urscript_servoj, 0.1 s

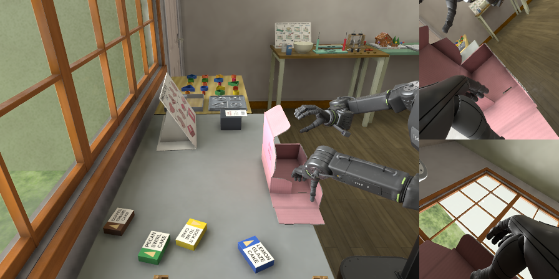R joints 51 46 -62 130 -28 -50 76, 545 -60 253, 88 30 -38, 31 24 92, 54, tips 12 6 105, 17 73 105, 3 73 105, -10 74 102, -23 75 91. L joints 88 42 -93 85 119 -59 -52, 546 112 98, -1 -4 -100, -8 100 -4, 81, tips 12 10 103, 18 -89 104, 3 -90 105, -11 -90 102, -24 -88 85. Torso joints 702. Base. Camera 825 894 706, 5 -88 -48, -100 -4 -2
servoj([0.8983, 0.8000, -1.0794, 2.2706, -0.4877, -0.8709, 1.3188]) # right
rq_move(83) # right
set_thumb([0.012, 0.006, 0.105]) # right
set_index([0.017, 0.073, 0.105]) # right
set_middle([0.003, 0.073, 0.105]) # right
set_ring([-0.010, 0.074, 0.102]) # right
set_little([-0.023, 0.075, 0.091]) # right
servoj([1.5400, 0.7374, -1.6181, 1.4894, 2.0814, -1.0279, -0.9079]) # left
rq_move(0) # left
set_thumb([0.012, 0.010, 0.103]) # left
set_index([0.018, -0.089, 0.104]) # left
set_middle([0.003, -0.090, 0.105]) # left
set_ring([-0.011, -0.090, 0.102]) # left
set_little([-0.024, -0.088, 0.085]) # left
set_torso([0.702])
set_base([0.000, 0.000, 0.0000])

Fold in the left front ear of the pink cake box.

servoj([1.0015, 0.8515, -1.1368, 2.2072, -0.1809, -0.9237, 1.1707]) # right
rq_move(0) # right
set_thumb([0.012, -0.011, 0.103]) # right
set_index([0.017, 0.089, 0.104]) # right
set_middle([0.004, 0.090, 0.105]) # right
set_ring([-0.010, 0.090, 0.102]) # right
set_little([-0.024, 0.087, 0.086]) # right
servoj([1.5133, 0.9313, -1.6587, 1.8326, 1.9459, -0.6621, -0.4705]) # left
set_thumb([0.012, 0.010, 0.104]) # left
set_middle([0.003, -0.089, 0.105]) # left
set_little([-0.023, -0.088, 0.085]) # left
set_base([0.000, 0.000, 0.0003])
